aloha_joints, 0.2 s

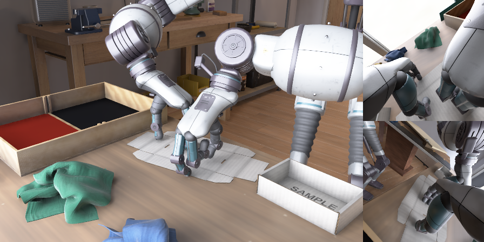R joints 20 62 -10 111 91 -71 -66, 497 -369 22, 2 -1 -100, 12 99 -1, 61, tips 21 17 153, 29 98 154, 6 99 154. L joints 79 5 -86 95 29 -83 72, 585 -265 14, -12 3 -99, -95 29 12, 38, tips 23 -19 141, 22 -101 143, 8 -54 93. Torso joints 482. Camera 1244 -22 401, -85 -37 -38, -40 92 0
[1.381, 0.094, -1.507, 1.657, 0.498, -1.448, 1.257, 0.32, 0.023, -0.019, 0.141, 0.022, -0.101, 0.143, 0.008, -0.054, 0.093, 0.348, 1.076, -0.182, 1.931, 1.596, -1.234, -1.156, 0.52, 0.021, 0.017, 0.153, 0.029, 0.098, 0.154, 0.006, 0.099, 0.154, 0.482]

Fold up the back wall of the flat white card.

[1.386, 0.091, -1.501, 1.658, 0.518, -1.463, 1.248, 0.29, 0.023, -0.019, 0.140, 0.023, -0.094, 0.142, 0.008, -0.055, 0.093, 0.358, 1.075, -0.210, 1.932, 1.552, -1.238, -1.145, 0.53, 0.022, 0.016, 0.153, 0.032, 0.101, 0.156, 0.006, 0.099, 0.155, 0.481]
